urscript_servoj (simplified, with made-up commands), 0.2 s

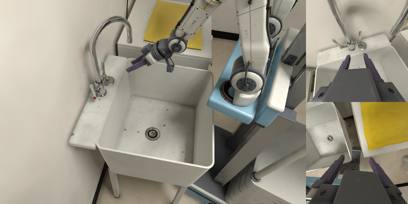R joints -7 0 116 0 64 7, 591 -146 1162, 0 0 -100, 0 -100 0, 80. L joints 7 16 143 10 -24 -10, 706 255 1045, 69 15 -71, 16 -99 -6, 42. Torso joints 770. Camera 342 811 1671, 25 -55 -79, -87 -48 6
right: servoj([-0.1262, -0.0005, 2.0164, -0.0004, 1.1247, 0.1266])
right: rq_move(0)
left: servoj([0.1236, 0.2714, 2.5014, 0.1709, -0.4159, -0.1764])
left: rq_move(121)
set_torso([0.770])

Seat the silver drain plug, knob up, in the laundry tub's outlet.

right: servoj([-0.1260, 0.0004, 2.0155, -0.0001, 1.1257, 0.1262])
left: servoj([0.0329, 0.5095, 2.3742, 0.3192, -0.5439, -0.1503])
